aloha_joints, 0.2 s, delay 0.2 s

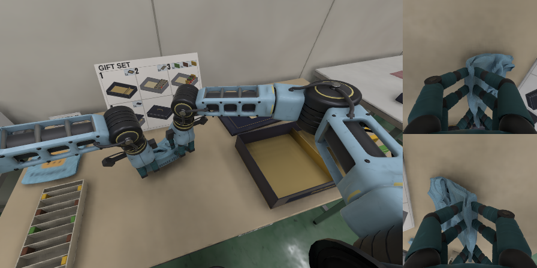R joints 90 31 -97 95 -95 72 47, 514 -64 86, 15 14 -98, -94 -29 -18, 4, tips 18 -13 128, 19 7 127, -19 9 127, -19 -9 127. L joints 97 28 -104 104 -98 73 89, 475 47 89, 20 -5 -98, 96 20 19, 3, tips 19 11 128, 19 -8 127, -19 -7 127, -19 12 129. Torso joints 655. Base. Head -17 46. Camera 131 -24 556, 66 -21 -72, -30 -95 0
[1.692, 0.480, -1.816, 1.814, -1.705, 1.269, 1.557, 0.03, 0.019, 0.011, 0.128, 0.019, -0.008, 0.127, -0.019, -0.007, 0.127, -0.019, 0.012, 0.129, 1.575, 0.536, -1.694, 1.650, -1.655, 1.260, 0.819, 0.03, 0.018, -0.013, 0.128, 0.019, 0.007, 0.127, -0.019, 0.009, 0.127, -0.019, -0.009, 0.127, 0.655, 0.000, 0.000, 0.000, -0.303, 0.805]

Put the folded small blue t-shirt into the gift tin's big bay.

[1.753, 0.475, -1.747, 1.743, -1.608, 1.345, 1.461, 0.00, 0.019, -0.013, 0.115, 0.019, 0.023, 0.105, -0.019, 0.025, 0.103, -0.019, -0.025, 0.103, 1.643, 0.522, -1.639, 1.612, -1.589, 1.347, 0.831, 0.00, 0.019, 0.011, 0.115, 0.019, -0.024, 0.105, -0.019, -0.023, 0.104, -0.019, 0.024, 0.104, 0.655, 0.000, 0.000, 0.000, -0.303, 0.805]
